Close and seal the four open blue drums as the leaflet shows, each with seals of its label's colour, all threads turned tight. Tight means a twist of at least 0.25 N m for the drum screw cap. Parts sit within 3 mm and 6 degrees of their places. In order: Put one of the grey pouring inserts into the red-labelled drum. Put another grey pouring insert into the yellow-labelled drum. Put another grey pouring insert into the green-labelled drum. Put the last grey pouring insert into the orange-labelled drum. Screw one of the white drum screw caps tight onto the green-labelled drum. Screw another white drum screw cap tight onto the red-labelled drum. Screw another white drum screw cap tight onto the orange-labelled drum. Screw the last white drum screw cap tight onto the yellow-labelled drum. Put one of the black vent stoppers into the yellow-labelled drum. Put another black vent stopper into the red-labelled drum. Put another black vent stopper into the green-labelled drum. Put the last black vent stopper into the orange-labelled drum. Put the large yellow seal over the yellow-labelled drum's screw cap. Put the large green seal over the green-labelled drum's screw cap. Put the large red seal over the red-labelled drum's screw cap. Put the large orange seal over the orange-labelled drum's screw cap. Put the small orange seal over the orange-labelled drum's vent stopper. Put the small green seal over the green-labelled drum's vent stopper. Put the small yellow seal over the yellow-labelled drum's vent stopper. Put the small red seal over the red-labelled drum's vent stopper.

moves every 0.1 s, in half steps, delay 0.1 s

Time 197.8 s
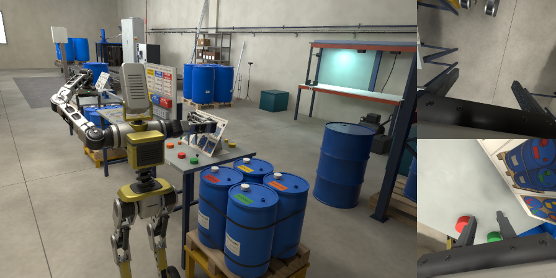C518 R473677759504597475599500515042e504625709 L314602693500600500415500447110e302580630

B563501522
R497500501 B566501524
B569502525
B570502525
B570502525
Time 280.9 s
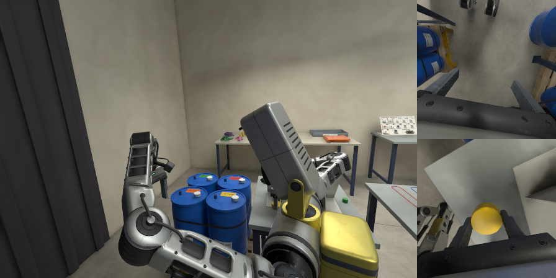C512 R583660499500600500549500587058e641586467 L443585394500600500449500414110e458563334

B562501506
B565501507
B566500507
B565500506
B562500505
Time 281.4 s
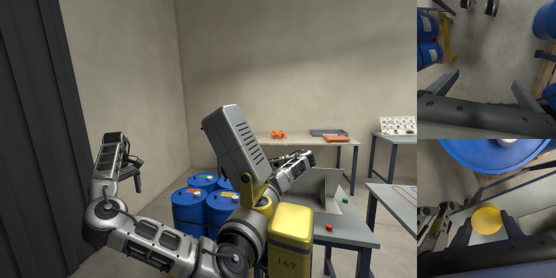C512 R550660517500600500547500588058e608586486 L413585408500600500451500413110e429563348

B556501505
B548500505
B539500504
B528500503
R502500499 B517500502
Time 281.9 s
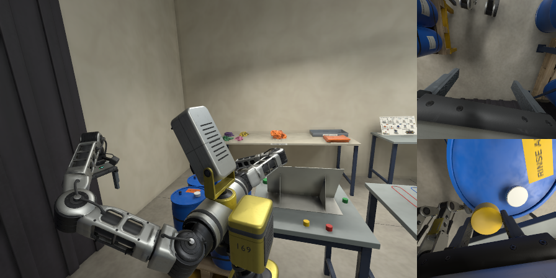C512 R525660530501600500546500589058e586586499 L389585419500600500452500412110e409563359

hold
hold
hold
hold
hold
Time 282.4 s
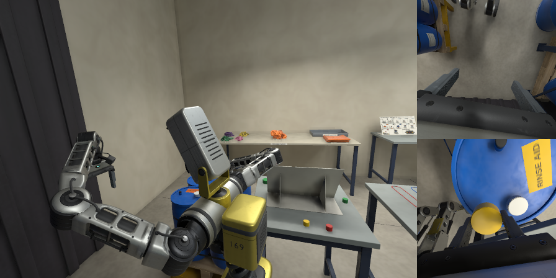C512 R523660531500600500546500589058e584586500 L387585420500600500452500412110e408562359

hold
hold
R518500527
R538500553
R550504569
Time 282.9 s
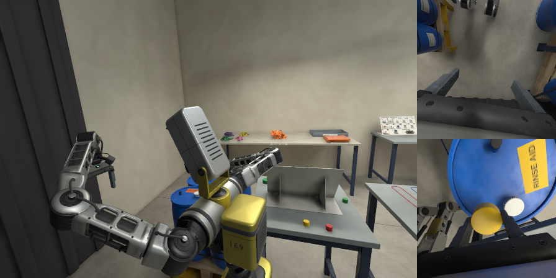C512 R526660537500600500546500589058e584585500 L387585420500600500452500412110e407563359

R550510569
R536520549
R517528525e496512509
R506534508
R501534502
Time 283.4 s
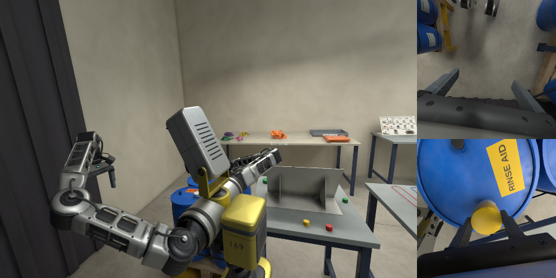C512 R534666548500600499546500589058e583587501 L387585420500600500452500412110e407562359

R500536500
R500534500
R500528500
R500522500
R500512500
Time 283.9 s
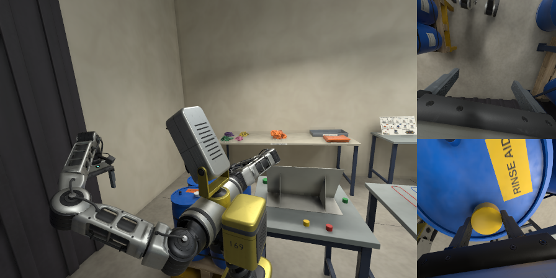C512 R534674548500600500546500589058e582588504 L387585420500600500452500412110e407562359

hold
hold
R502502499
R502498499
hold
hold
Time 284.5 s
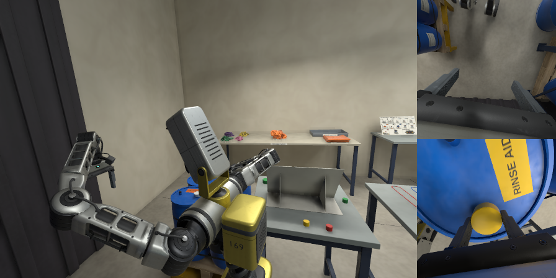C512 R534674548500600500546500589058e582588504 L387585420500600500452500412110e407563359

R500496500500500500522
hold
hold
hold
R500496500
R500468500
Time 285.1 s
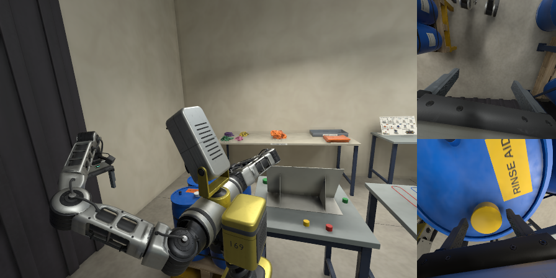C512 R534673548500600500546500589080e582588503 L387585420500600500452500412110e407562359

R496440504
R478438527e492508511
R457454553e473522536
R441476570
R436492577
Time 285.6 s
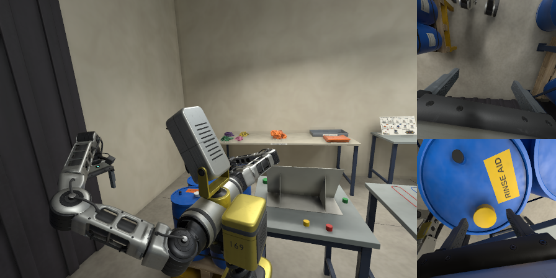C512 R528661556500600500546500589080e577590509 L387585420500600500452500412110e407562359

R435500580
R435500580
R435500580
R435500581
R439502575
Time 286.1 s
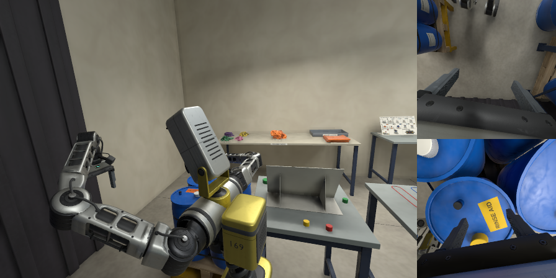C512 R512660575500600499546501589080e560598522 L387585420500600500452500412110e407562359

R449502563
R470500538
hold
hold
hold
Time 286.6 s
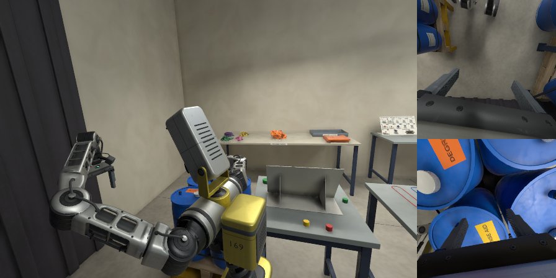C512 R502660588500600499546501589080e542604528 L387585420500600500452500412110e407562359

hold
hold
hold
R503500501
hold
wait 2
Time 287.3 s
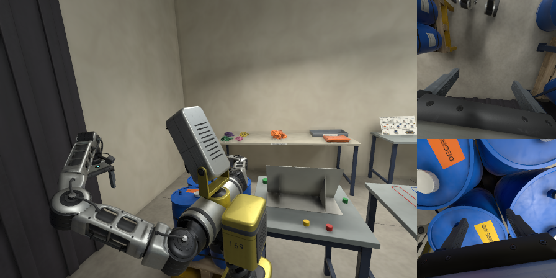C512 R502660588500600500546500589080e543604528 L387585420500600500452500412110e407562359

B502500501
B509500504
B521500508
B533500512
B543501516
B550501519
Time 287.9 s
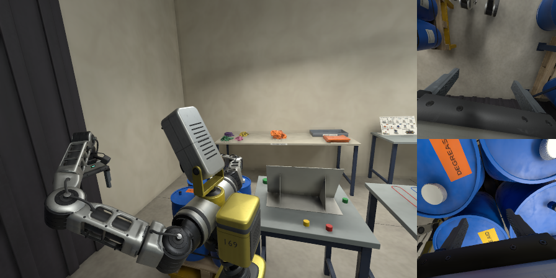C512 R488660592500600500543500590080e527604535 L378585421500600500455500411110e398562362

B557501521
R497500499 B562501523
B566502525
R497500499 B567502526
B566502525
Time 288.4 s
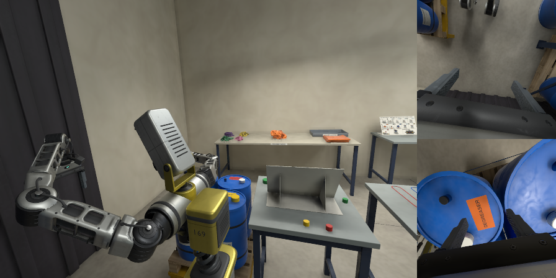C512 R447660603500600500536500593080e494604548 L350585424500600500462500408110e377562366

B563501524
B559501523
B553501520
B545501517
R504500500 B536500514
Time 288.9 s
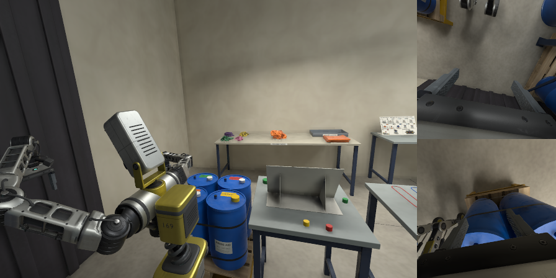C512 R400660611500600500528500596080e451604560 L319585425500600500470500405110e351562369

B526500510
B515500505
R502498499
hold
hold
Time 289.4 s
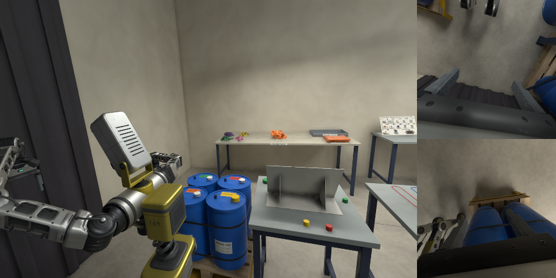C512 R383660613500600500525500597080e436604564 L307585424500600500473500404110e341562369

hold
hold
hold
B503500498
B506500494
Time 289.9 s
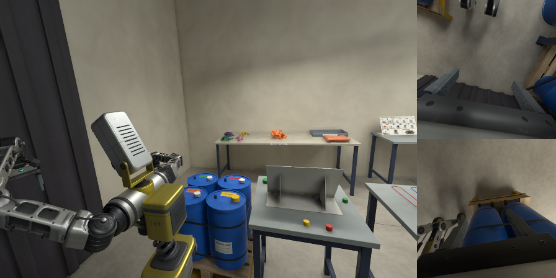C512 R383660613500600500525500597080e436604564 L308585424500600500473500404110e341562369

B511500491
B515500488
B519500485
B523500482
B526499479
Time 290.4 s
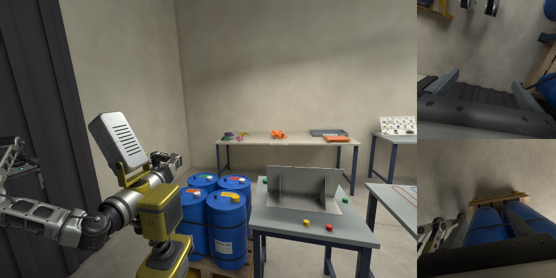C512 R384660617500600500529500596080e434604566 L300585431500600500469500405110e330562376

R501500502 B530499475
L499500503 B533499472
B537499470
B540499467
R500502500 B544499464
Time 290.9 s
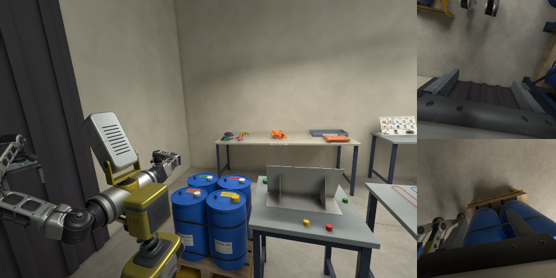C512 R386660627500600500539500592080e431604571 L284585451500600500459500409110e307562394

B547498462
B550498460
L501500502 B553498457
B556498454
R500500500 B559497452
